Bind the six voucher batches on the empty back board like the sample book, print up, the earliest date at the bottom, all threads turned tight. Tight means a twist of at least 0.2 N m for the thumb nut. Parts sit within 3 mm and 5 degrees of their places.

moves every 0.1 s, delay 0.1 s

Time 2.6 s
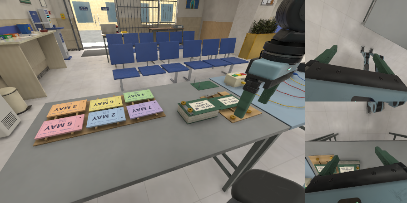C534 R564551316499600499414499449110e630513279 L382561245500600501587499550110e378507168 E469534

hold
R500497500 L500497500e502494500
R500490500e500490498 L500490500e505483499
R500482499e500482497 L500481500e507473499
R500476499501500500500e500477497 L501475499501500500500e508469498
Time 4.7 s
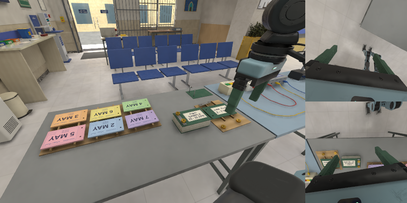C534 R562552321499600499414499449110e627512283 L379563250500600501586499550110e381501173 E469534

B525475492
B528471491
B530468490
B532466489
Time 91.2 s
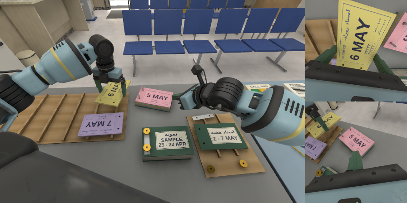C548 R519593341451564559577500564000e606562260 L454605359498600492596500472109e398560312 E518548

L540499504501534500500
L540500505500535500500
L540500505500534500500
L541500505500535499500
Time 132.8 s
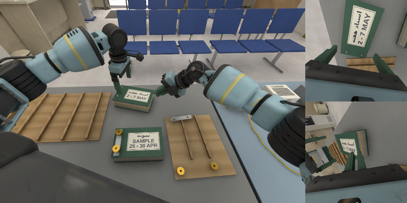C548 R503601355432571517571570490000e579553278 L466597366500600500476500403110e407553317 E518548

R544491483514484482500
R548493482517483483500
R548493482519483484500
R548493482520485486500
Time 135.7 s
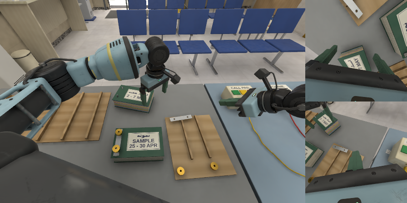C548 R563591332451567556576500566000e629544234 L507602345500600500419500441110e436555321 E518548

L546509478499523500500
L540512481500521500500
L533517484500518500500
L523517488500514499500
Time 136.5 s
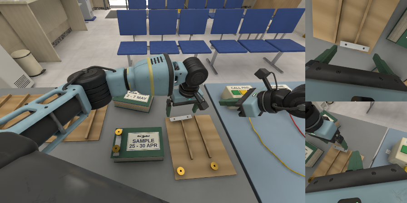C548 R563591331451567556576500566000e629544234 L531612333500600500401500483110e456559317 E518548

hold
hold
L500503500
L501507499
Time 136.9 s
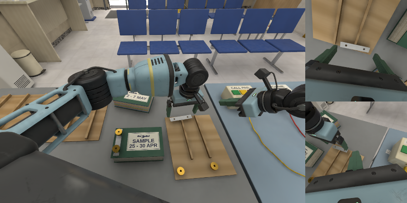C548 R563591332451567556576500566000e629544234 L531613333500600500401500483110e456559317 E518548

L502512499
L503514499
L502513499
L501510499
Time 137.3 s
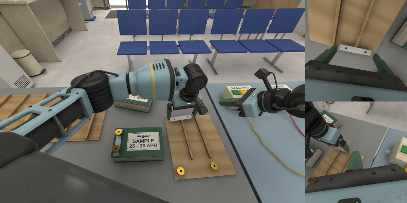C548 R563591331451567556576500566000e629544234 L532617333500600500401500483110e456562316 E518548

L501507499
L500504500
L500502500
hold
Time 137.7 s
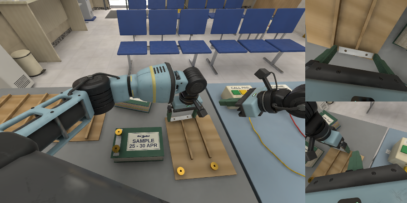C548 R563591332451567556576500566000e629544234 L532620333500600500401500483110e457563316 E518548

L500500500500500500484
hold
hold
hold
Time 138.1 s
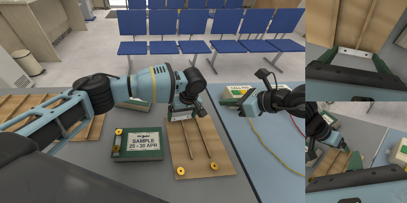C548 R563591331451567556576500566000e629544234 L532620333500600500401500483103e457563316 E518548

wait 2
L500495500
L498489501500499500500
L494477503500495500500e493486505
L488467506500490500500
L477464511500484500500
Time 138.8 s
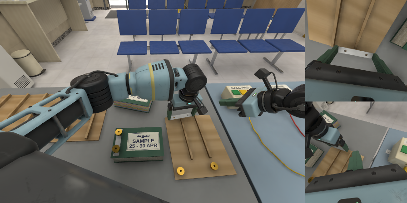C548 R563591332451567556576500566000e629544234 L530613333500600500402500478103e454558318 E518548

L465471516500479500500
L454482522500476500500
L448493525499476500500
L445499526499476500500e454499501
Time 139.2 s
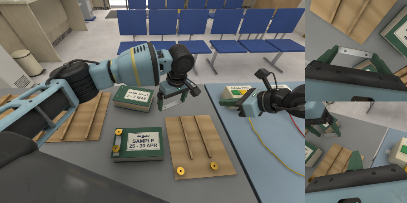C548 R563591332451567556576500566000e629544234 L517603340500600501412501453103e442556320 E518548

L444500527500476501500e455497499
L444499527500477501500e457498496
L444500526500477500500e459499494
L444500526500476500500
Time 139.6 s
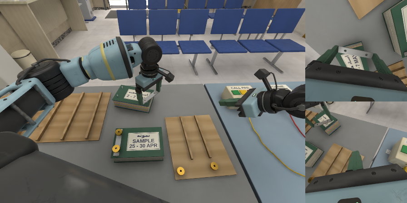C548 R563591332451567556576500566000e629544234 L490602353500600500437500422103e419555319 E518548

L445501525500477501500
L451502523500479501500
L460505519500482500500
L474507513501487500500
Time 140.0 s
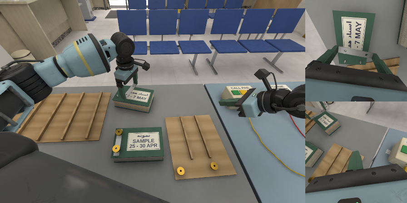C548 R563591332451567556576500566000e629544234 L468603364500600499466499406103e407556316 E518548

L486506507501493500500
L494504503500497501500
hold
L500500500500500500500
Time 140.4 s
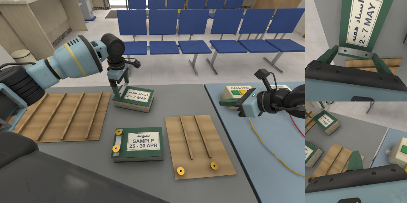C548 R563591332451567556576500566000e629544234 L462606367500600500476500403103e405556315 E518548

hold
R500500500
L499500500
L496501501
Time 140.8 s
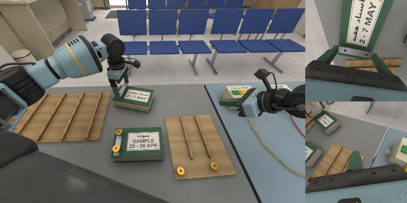C548 R563591332451567556576500566000e629544234 L462606367500600500476500403103e405556315 E518548

L492502502
L490503503
L492503502
L495503501
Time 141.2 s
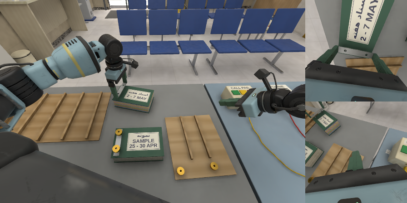C548 R563591332451567556576500566000e629544234 L459606368500600500476500403103e403557315 E518548

L498504500
L500505500
L500504500
L500503500
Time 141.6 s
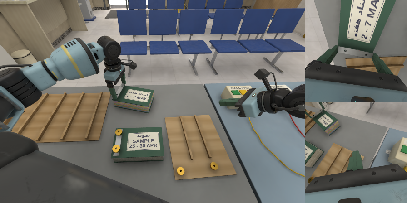C548 R563591332451567556576500566000e629544234 L458608368500600500476500403103e403557314 E518548

L500502500
hold
hold
L500501500
L500503500
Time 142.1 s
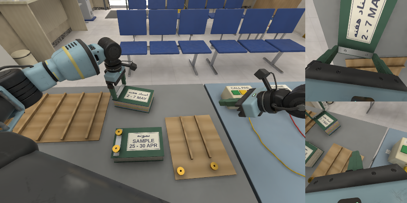C548 R563591332451567556576500566000e629544234 L458609368500600500476500403103e403558314 E518548

L500504500
L500504500
L500503500
L500502500500500500510
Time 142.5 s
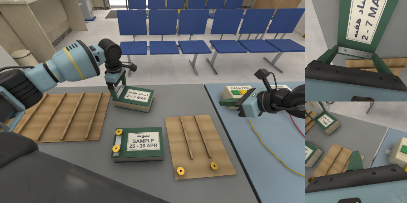C548 R563591332451567556576500566000e629544234 L458611368500600500476500403103e403558314 E518548

hold
hold
hold
L500497500
L501493499
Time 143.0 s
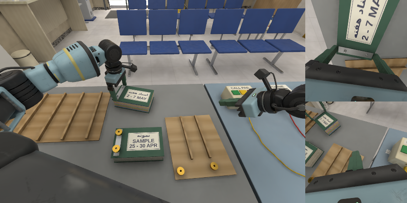C548 R563591332451567556576500566000e629544234 L458611368500600500476500403110e403559314 E518548

L503486496500499500500e498491501
L507481490500498500460
L517482478500496500460
L527488466500493500460
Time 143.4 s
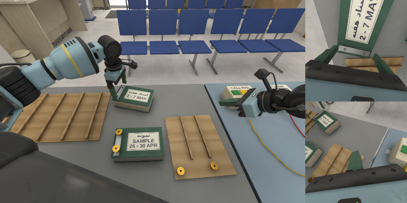C548 R563591332451567556576500566000e629544234 L460605365500600500478500402102e402555314 E518548

L534495456500491500460
L537499451500490500460
L539500449500490500500
L539500449500490500500e519505506
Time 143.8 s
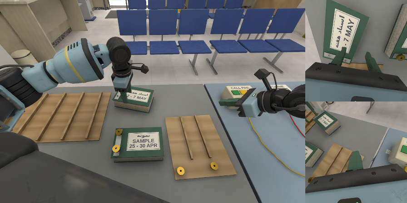C548 R563591332451567556575500566000e629544234 L473603348500600501489501401051e404557315 E518548

L540500448500489500500e524505507
L540500448499489500500e529507507
L540500449499490500500e533504508
L540500449500490499500e537497508
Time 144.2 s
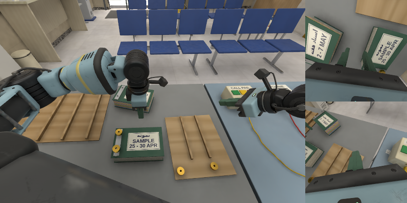C548 R563591332451567556576500566000e629544234 L491603323500600500507500400040e418560318 E518548

L539500448500489499500e542498506
L539500449499489500500e546495505
L538502450499490500500e548492503
L536503453500490500500e548497499
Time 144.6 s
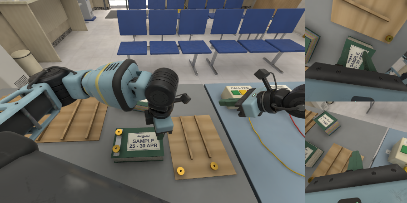C548 R563591332451567556576500566000e629544234 L508603300500600500523500403040e437558320 E518548

L530510460500491499500
L524517468500492499500
L518521476500494500500
L514522481500495500500
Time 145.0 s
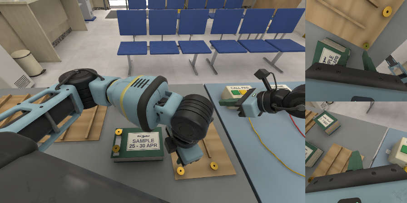C548 R563591332451567556576500566000e629544234 L520608284500600501535501406040e453562317 E518548

L510517488500496499500
L506510493
L503504497
hold
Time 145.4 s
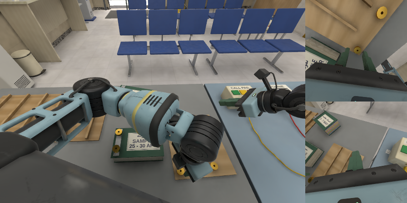C548 R563591332451567556576500566000e629544234 L524614279500600501539500408040e456566315 E518548

hold
hold
L499504499
L498507497
L497511496
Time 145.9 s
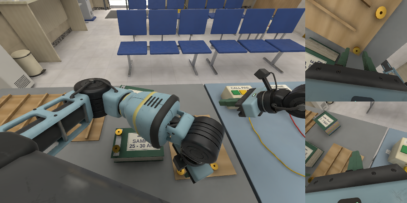C548 R563591332451567556576500566000e629544234 L524616279500600500539500408040e456567315 E518548

L497514497500499500500
L498513498
L499510499
L500507499
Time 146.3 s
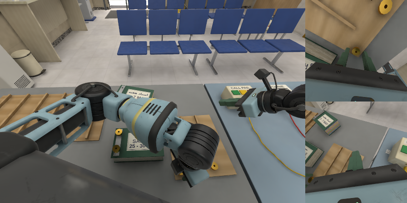C548 R563591332451567556576500566000e629544234 L523621277500600500540500408040e455570314 E518548

hold
L500501500
L500500501500500500481
hold
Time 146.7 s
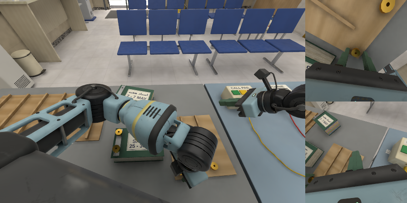C548 R563591332451567556576500566000e629544234 L523622277500600500540500408039e455570314 E518548

hold
L500500500
hold
L500500500500500500495
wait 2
L500495500
L499489501500498500500
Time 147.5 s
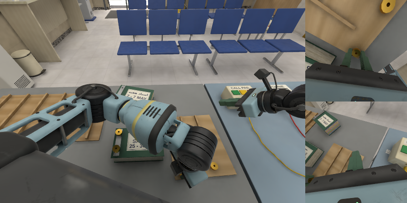C548 R563591332451567556576500566000e629544234 L523621277500600500540500408025e455570314 E518548

L497479504500492500500
L494471507500486500500e495485506
L490466514500477500500e490481508
L487467520500470500500e482472512
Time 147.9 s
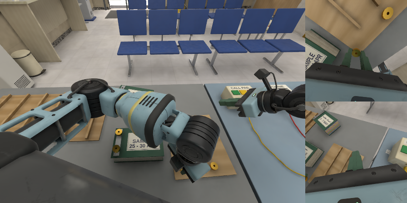C548 R563591332451567556576500566000e629544234 L520610281500600500558500419025e452564317 E518548

L481476526500466500500e475476511
L477486531500465500500e467487508
L474494536499465500500
L472498538500466500500
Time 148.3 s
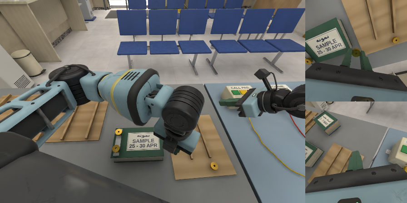C548 R563591332451567556576500566000e629544234 L512603292500600500588500453025e443558320 E518548

L471501539500466501500
L472500539500466500500
L472500539500465500500
L472500539501465500500
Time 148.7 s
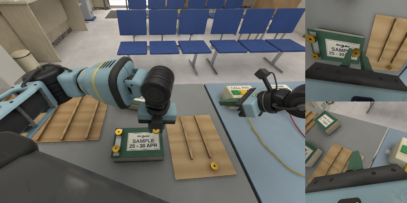C548 R563591332451567556576500566000e629544234 L499602311500600499600500509025e423558319 E518548

L471500539501466501500e470495495
L471500539500466500500e473496494
L472500539500466500500e476497494
L472501538500465500500e479497494
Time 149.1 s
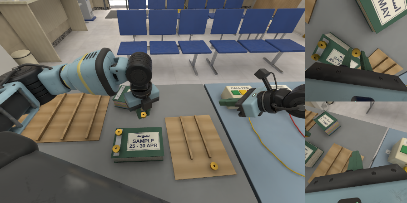C548 R563591332451567556576500566000e629544234 L487603328500600499582500558025e411557317 E518548

L472499539501465500500
L471500539501466500500
L471501539500466501500
L472500538500466501500
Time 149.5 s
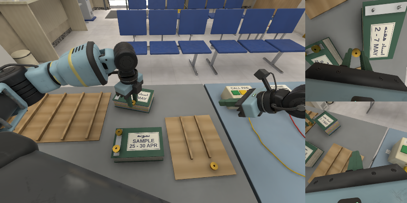C548 R563591332451567556576500566000e629544234 L475603345500600499542501591025e404556315 E518548

L472499539501465500500
L472500539501465500500
L472500538501466500500e499496501
L474501536501468501500e502496502
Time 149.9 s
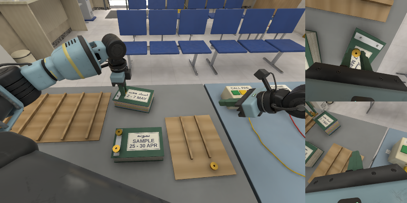C548 R563591332451567556576500566000e629544234 L464603360500600499497501600025e403556314 E518548

L478503531501472501500e503497502
L484505523500477500500
L490505514500486500500
L495503506501493500500
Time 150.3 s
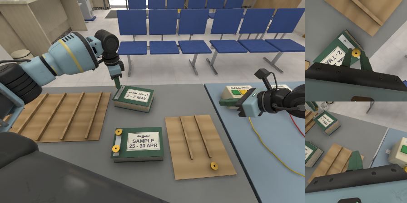C548 R563591331451567556576500566000e629544234 L455604373500600499458501591025e404555315 E518548

L499502502
hold
hold
hold
L502500500
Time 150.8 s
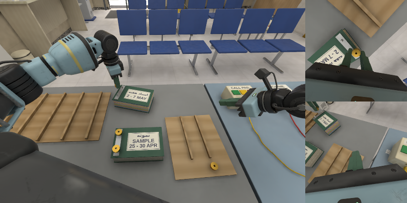C548 R563591332451567556576500566000e629544234 L455605373500600500456500590025e404555315 E518548

L505500502
L509500504
L511500505
L510501505
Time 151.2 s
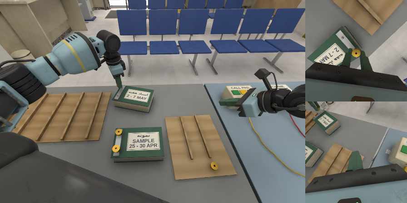C548 R563591332451567556576500566000e629544234 L458605375500600500456500590025e408555316 E518548

L507502504
L504502502
L502503501
L501504500
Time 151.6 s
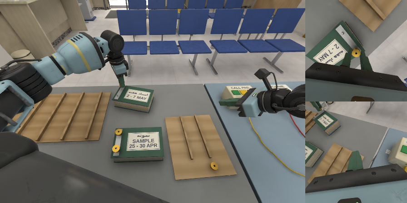C548 R563591332451567556576500566000e629544234 L460606376500600500456500590025e410555317 E518548

L500505500
L500504500
L499505500
hold
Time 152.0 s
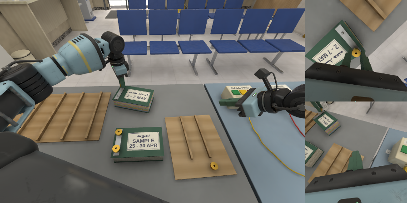C548 R563591332451567556576500566000e629544235 L460607376500600500456500590025e410556317 E518548

hold
L499503500
L499500499
L497497499
L495494497
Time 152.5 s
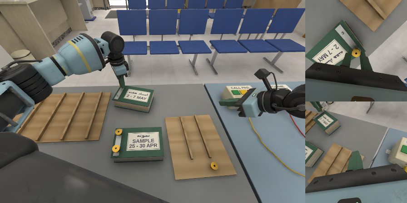C548 R563591331451567556576500566000e629544234 L460606376500600500456500590025e410556317 E518548

L492493495
L489496495
L490498496
L494499497
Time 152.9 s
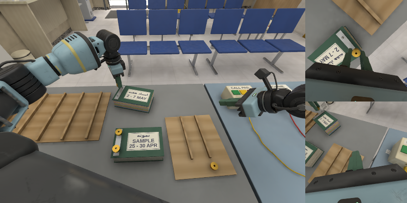C548 R563591332451567556576500566000e629544234 L456604374500600500456500590025e405555316 E518548

hold
hold
L500500500
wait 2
L502500501
L505501502
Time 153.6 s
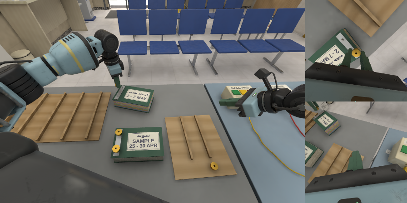C548 R563591332451567556576500566000e629544234 L455604373500600500456500590025e405555315 E518548

L508501504
L510501505
L509502505
L507502503
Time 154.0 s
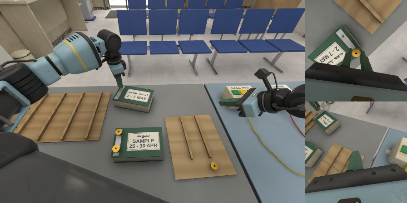C548 R563591332451567556576500566000e629544234 L459605375500600500456500590025e409555317 E518548

L503503502
L501503501
L500505500
L500505500
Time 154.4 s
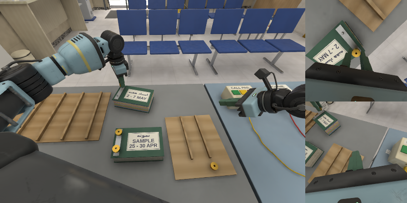C548 R563591332451567556576500566000e629544234 L460606376500600500456500590025e410556317 E518548

L500504500
L501503500
hold
hold
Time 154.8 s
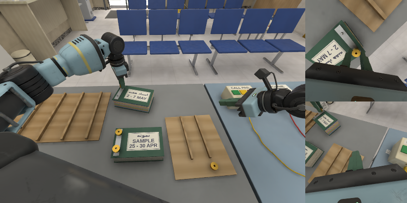C548 R563591332451567556576500566000e629544234 L460608376500600500456500590025e410557317 E518548

hold
L500500500500523500500e499495500
L500501500500546500500
L500500500500554500500
